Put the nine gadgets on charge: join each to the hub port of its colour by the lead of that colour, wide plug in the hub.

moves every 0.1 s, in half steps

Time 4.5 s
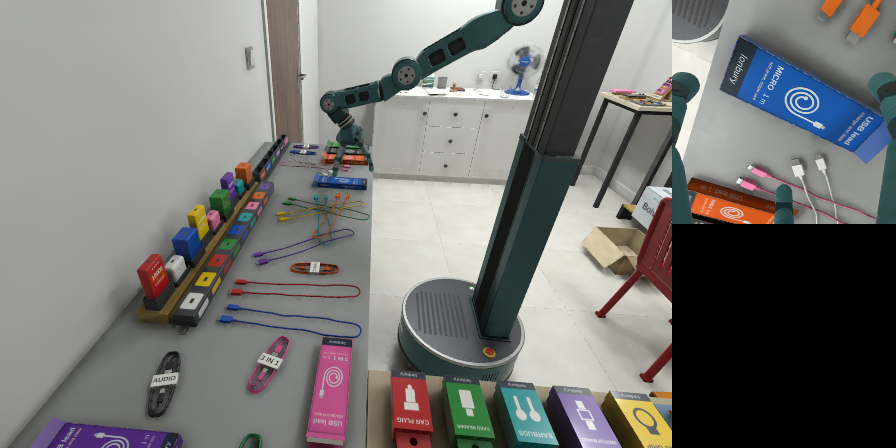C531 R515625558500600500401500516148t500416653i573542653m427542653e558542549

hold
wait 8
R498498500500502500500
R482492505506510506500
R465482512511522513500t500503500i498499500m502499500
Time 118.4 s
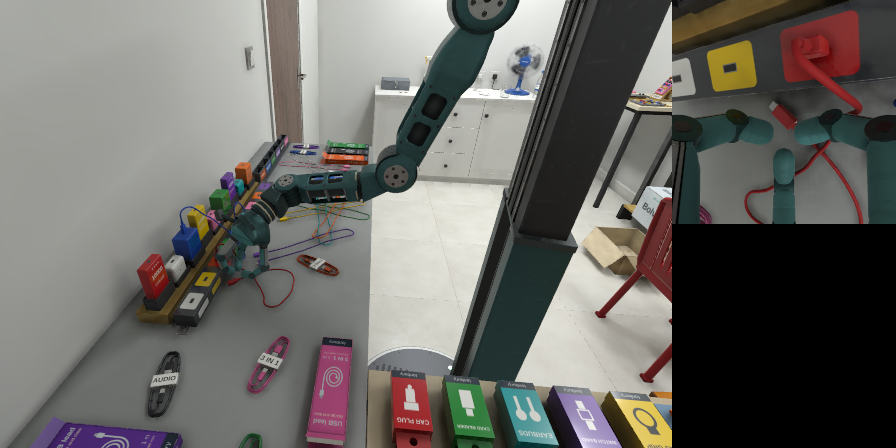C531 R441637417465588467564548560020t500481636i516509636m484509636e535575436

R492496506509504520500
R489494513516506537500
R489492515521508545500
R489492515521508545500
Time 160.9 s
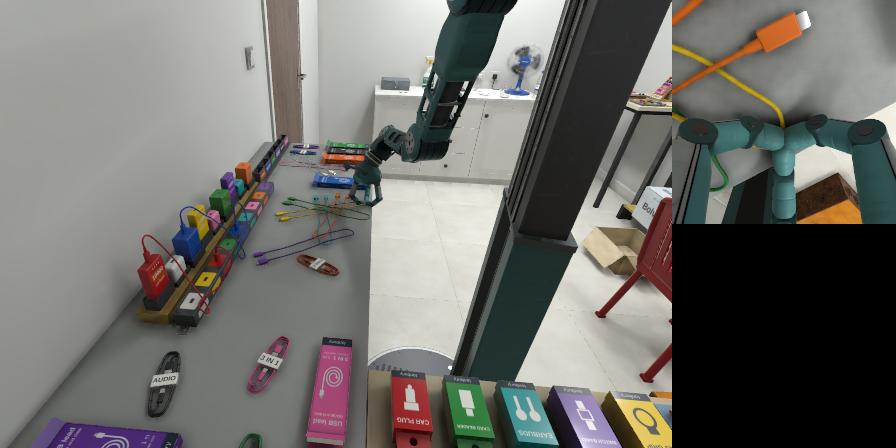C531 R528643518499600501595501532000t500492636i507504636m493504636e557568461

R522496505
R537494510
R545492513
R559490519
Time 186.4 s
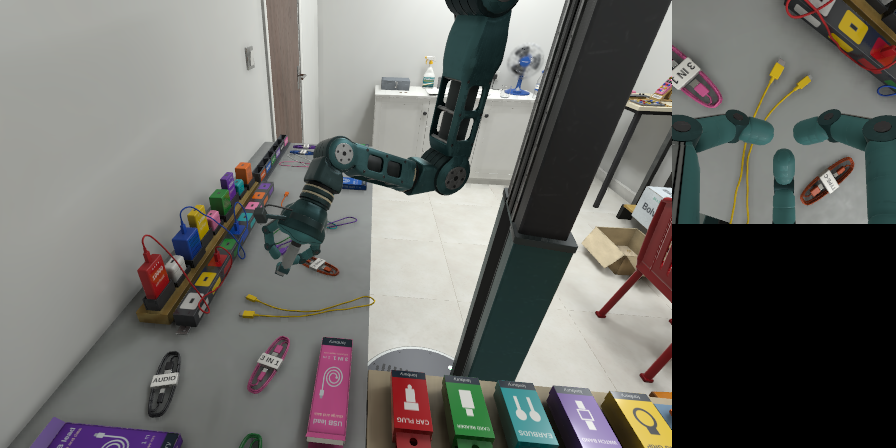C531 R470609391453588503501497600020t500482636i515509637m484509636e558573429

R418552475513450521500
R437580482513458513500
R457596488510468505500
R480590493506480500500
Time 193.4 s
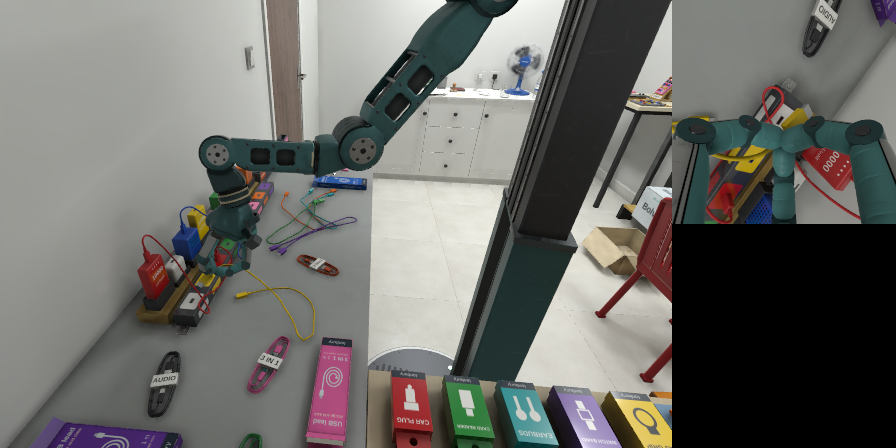C531 R438613389458585469411455497000t500491637i505503635m491505637e509554420

R493500520526422501500
R497498522530422500500
R499496524534424502500
R501498526540426502500
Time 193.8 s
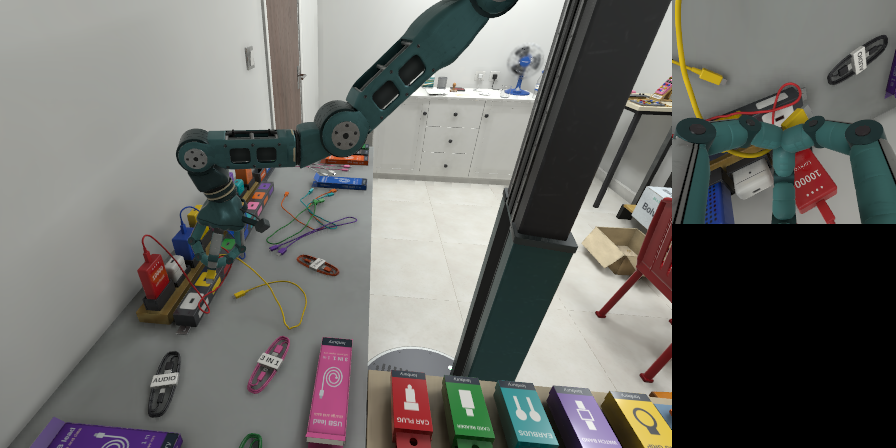C531 R437613395478592469432462437000t500491637i505503635m491505637e502547417

R499498526544428503500
R498498526548432505500
R494498526551436509500
R492500527555438513500
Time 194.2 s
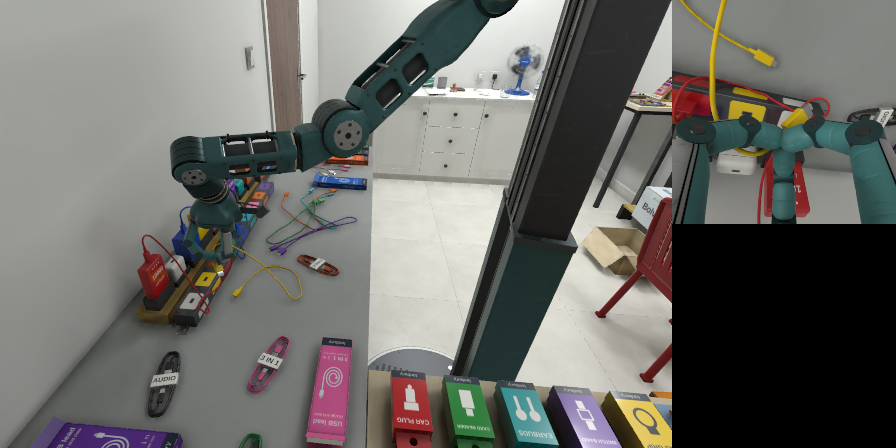C531 R436613401485598491473488404000t500491637i505503635m491505637e502546410

R487502525557440519500
R483506525556444527500
R481510523550448539500
R477514523543452550500
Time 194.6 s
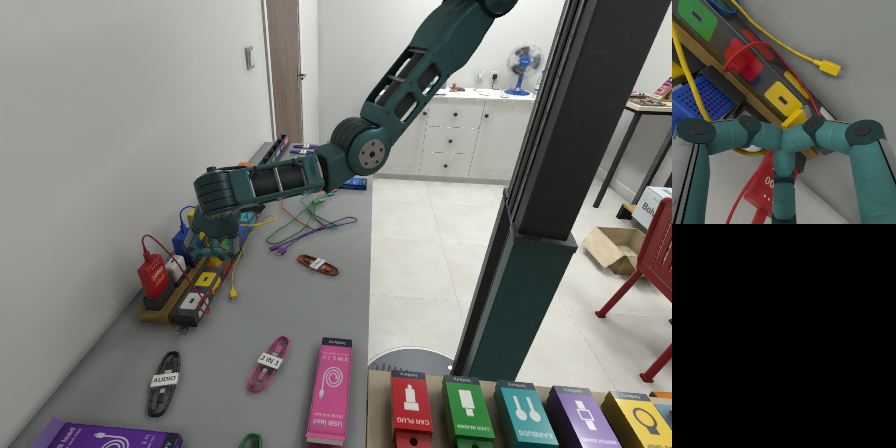C531 R432614407465592519512525404000t500491637i505503635m491505637e513554407

R477520519526456561500
R477526517506458564500
R483536511493470550500
R484542505488482531500
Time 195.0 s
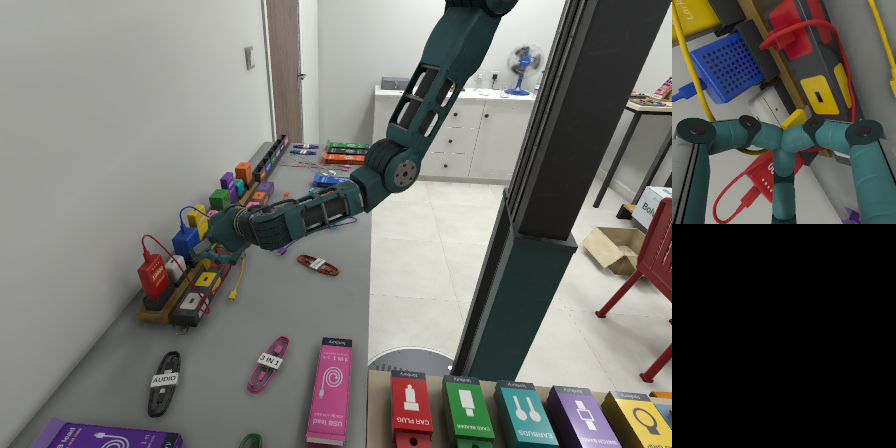C531 R427618410429569513524541412000t500491637i505503635m491505637e528565414

R488530501491494515500t500511492i488493490m514492488
R496514500496498504500t500509494i491495493m512493491
hold
hold
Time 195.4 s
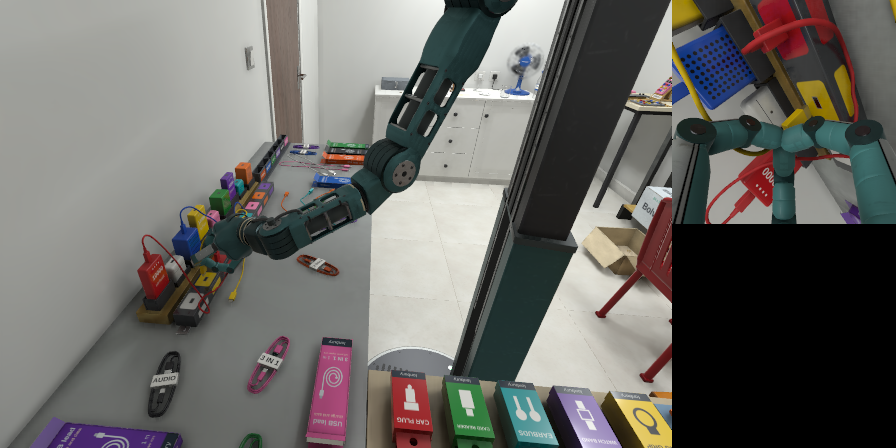C531 R425622410424565508525539411000t500491637i505503635m491505637e528565415

Ri490494492m512493490
hold
R500500502
hold
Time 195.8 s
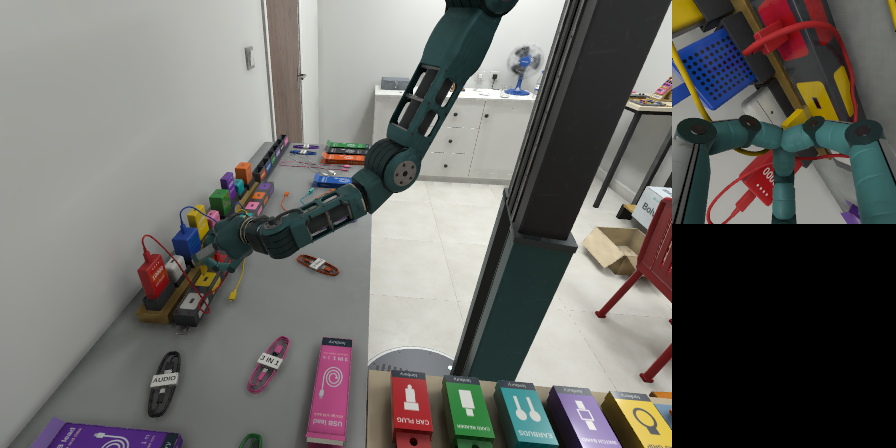C531 R425622410424565508525539411000t500491637i505503635m491505637e528565415

hold
R502506500502504498500
R504512498504506494500
R502512496
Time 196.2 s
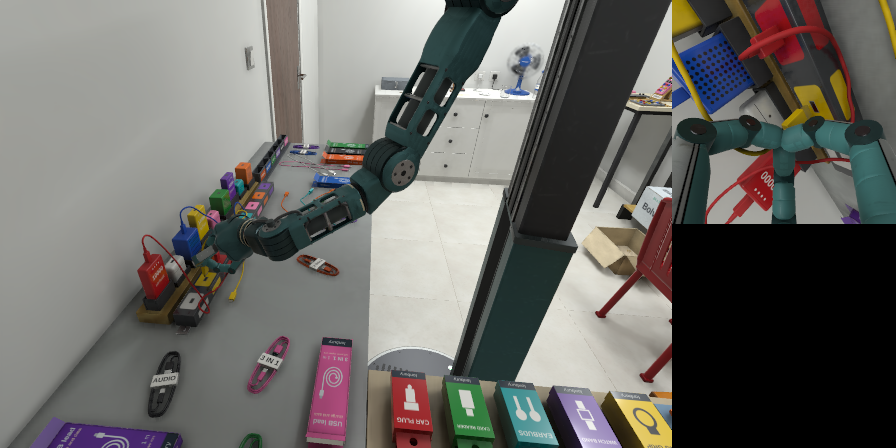C531 R426623410426566510523540411000t500491637i505503635m491505637e527564414

R498510496
R496508498
R494504498
R496504498
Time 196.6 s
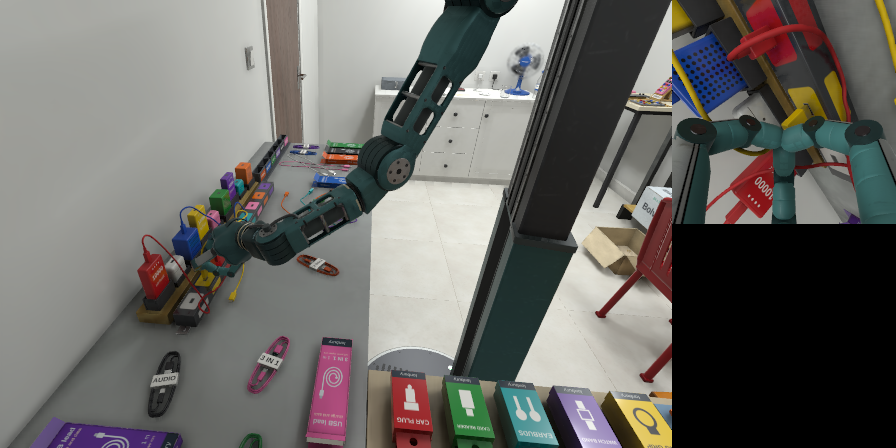C531 R425625410426567511523540411000t500491637i505503635m491505637e524562413

R498506498
R500506498
R500508500
R500510500t500510493i489494491m513492489
